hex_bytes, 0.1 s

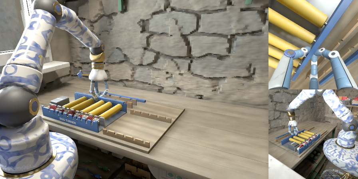R -190 373 991, -4 100 -8, 51 9 85, 6, tips 0 -17 146, 5 6 141, -5 6 142. Base. Camera 433, -1 32 95, 100 3 0

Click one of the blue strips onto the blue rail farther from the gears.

8027FA7CE800800800F3A8007CC81682981A81C7D882081B800800800
